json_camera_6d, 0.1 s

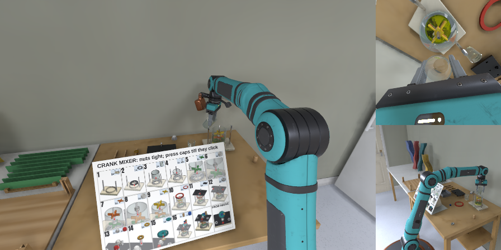R 140 -20 988, -5 87 49, -48 41 -78, 51. Base. Camera 1393, -1 -88 -47
{"arm": {"position": [0.140, -0.020, 0.988], "rotation": [0.877, 0.279, -0.393, -0.478, 0.412, -0.775], "gripper": 0.051}, "base": [0.000, 0.000, 0.000]}

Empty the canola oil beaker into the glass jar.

{"arm": {"position": [0.144, -0.040, 0.975], "rotation": [0.859, 0.036, -0.511, -0.479, 0.411, -0.776], "gripper": 0.041}, "base": [0.000, 0.000, 0.000]}
